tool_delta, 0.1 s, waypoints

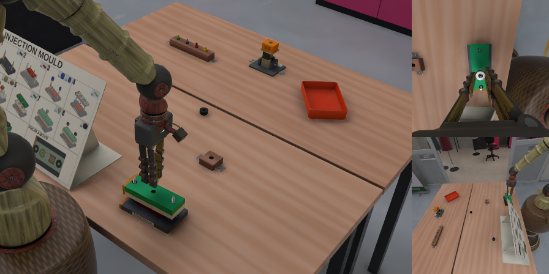R -82 968 1103, 0 100 -1, -55 -1 -84, 24. Base. Camera 1100, 3 61 80, 100 -5 0

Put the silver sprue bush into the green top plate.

R499499517500500500476 B501501500
